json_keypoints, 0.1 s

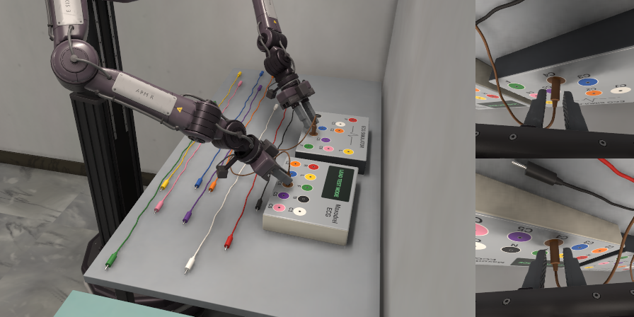R 573 -127 77, 52 48 -71, -68 74 0, 22. L 547 165 85, 66 -25 -71, 36 93 0, 22. Base. Camera 888 -1051 751, -37 76 -54, 90 43 0
{"right": {"points": [510.5, -184.8, 162.1, 587.2, -142.6, 77.3, 558.4, -111.4, 77.4]}, "left": {"points": [468.2, 195.8, 170.0, 554.6, 185.0, 84.8, 539.1, 145.4, 84.6]}, "base": [0.0, 0.0, 0.000]}

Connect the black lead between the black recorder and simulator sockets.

{"right": {"points": [507.5, -185.8, 177.2, 583.9, -145.3, 91.3, 554.3, -114.9, 89.8]}, "left": {"points": [454.2, 195.5, 202.7, 541.8, 191.6, 118.1, 527.3, 151.7, 115.6]}, "base": [0.0, 0.1, 0.000]}
